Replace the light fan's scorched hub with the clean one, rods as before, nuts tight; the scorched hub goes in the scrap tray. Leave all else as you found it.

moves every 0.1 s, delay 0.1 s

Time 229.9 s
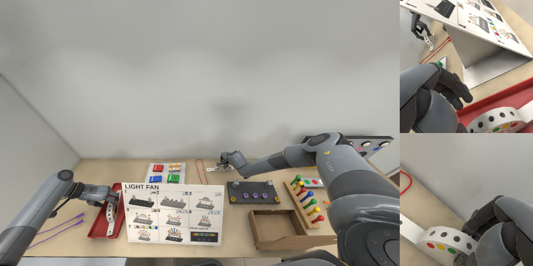C542 R540682380500600501491500600019t516530623i525566624m506566624r487541561e589572311 L390665316501600502403501474044t517484623i526423624m506423625r487460566e389603229

L514453512499489500500
R500500500m500481491r500501498 L515452513499489500500
R500494500 L515451513499489500500
R500485500 L515451513500489500500
R500472501t506538481r500501498 L515452512500489499500
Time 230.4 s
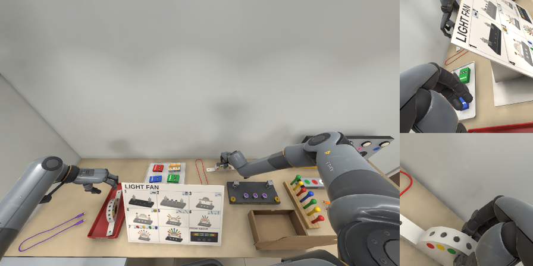C542 R540680379500600500491500600019t516530623i525566624m506566624r487541558e589569310 L398639322500600501411500455044t516483623i526423624m506423625r487460566e386599227

R500463500e508468501 L514453511499489499500
R500455500 L513455510499490500500
R500452500 L512461509499491500500
R499450500499500500500 L509469508500492500500
R498447500e507460493 L507476506500494500500
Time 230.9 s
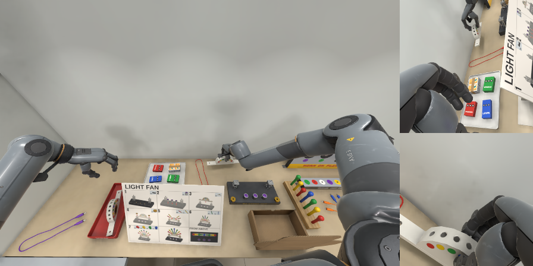C542 R540658379500600500491500600019t516530623i525566624m506566624r486542556e595551309 L406615328500600500421500439044t516483623i526423624m506423625r487460566e383594231

R497445500e506460491 L504487503
R496446500500501500500e506464489 L501496501
R495446500
R495446499499501499500e508477486
R494447499499502499500e506480487
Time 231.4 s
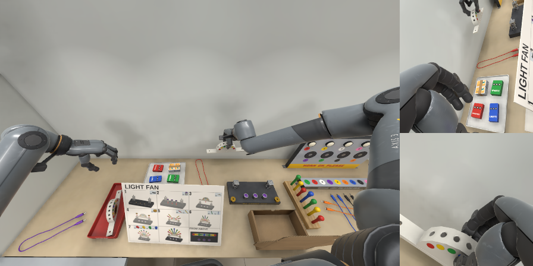C542 R538628379499600500493499600019t516530623i525566624m506566624r486542556e599533302 L407610329500600500423500436044t516483623i526423624m506423625r487460566e383594233

R492447499e503478488
R488447499500502500500e499478491
R484448497500503499500e496480494
R477451495500505499500e491481498
R471457494500506500500e484482504
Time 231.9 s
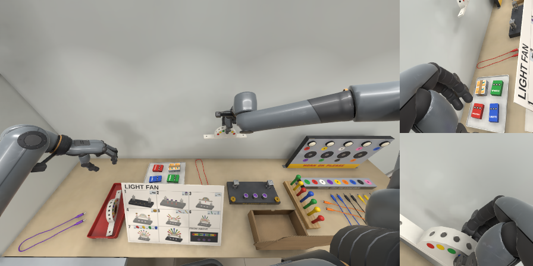C542 R531600378500600500497500600019t516530623i525566624m506566624r486542556e598522298 L407610329500600500423500436044t516483623i526423624m506423625r487460566e383594233

R461472492500507500500e475484512
R454486490500509499500
R455496491500509499500
R460499492500507500500
R469500493500506500500
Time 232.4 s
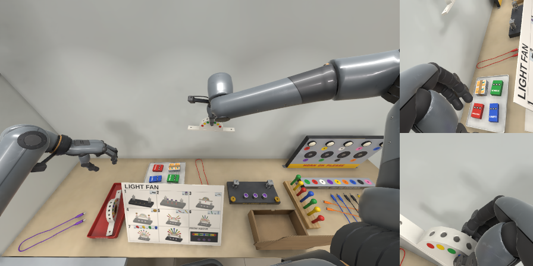C542 R509589373500600500512500599019t516530623i525566624m506566624r486542556e583516307 L407610329500600500423500436044t516483623i526423624m506423625r487460566e383593233

R478500494500504500500e479496508
R489500497500502501500e488496504
hold
hold
hold
